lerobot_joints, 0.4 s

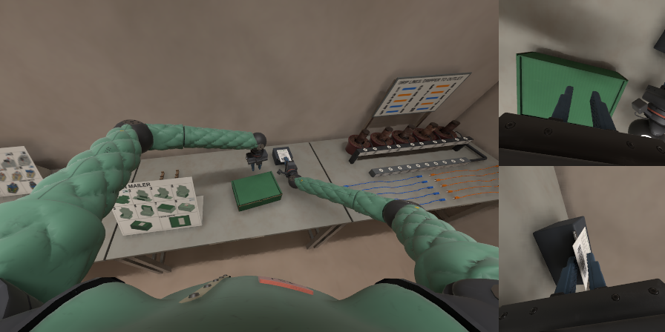R joints 39 37 -79 73 -61 -38 38, 910 -248 76, 98 14 -17, 17 2 99, 18. L joints 73 20 -103 87 73 -71 90, 756 -39 178, 1 0 -100, 30 -95 0, 30. Torso joints 943. Base. Head 0 50. Camera 144 -2 937, 64 0 -77, 0 -100 0
{"right_j1.pos": 39.4, "right_j2.pos": 36.7, "right_j3.pos": -79.1, "right_j4.pos": 73.3, "right_j5.pos": -60.7, "right_j6.pos": -38.2, "right_j7.pos": 37.6, "right_grip.pos": 16, "left_j1.pos": 72.5, "left_j2.pos": 20.2, "left_j3.pos": -103.1, "left_j4.pos": 87.4, "left_j5.pos": 72.5, "left_j6.pos": -70.6, "left_j7.pos": 89.8, "left_grip.pos": 27, "t1.pos": 943.2, "forward.pos": 0.0, "left.pos": 0.0, "turn_left.pos": 0.0, "pan.pos": 0.2, "tilt.pos": 49.9}

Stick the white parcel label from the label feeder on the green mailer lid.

{"right_j1.pos": 38.7, "right_j2.pos": 37.6, "right_j3.pos": -79.0, "right_j4.pos": 75.1, "right_j5.pos": -60.4, "right_j6.pos": -38.8, "right_j7.pos": 36.8, "right_grip.pos": 16, "left_j1.pos": 72.6, "left_j2.pos": 20.2, "left_j3.pos": -103.1, "left_j4.pos": 87.5, "left_j5.pos": 72.5, "left_j6.pos": -70.7, "left_j7.pos": 89.8, "left_grip.pos": 27, "t1.pos": 943.2, "forward.pos": 0.0, "left.pos": 0.0, "turn_left.pos": 0.0, "pan.pos": 0.3, "tilt.pos": 49.9}
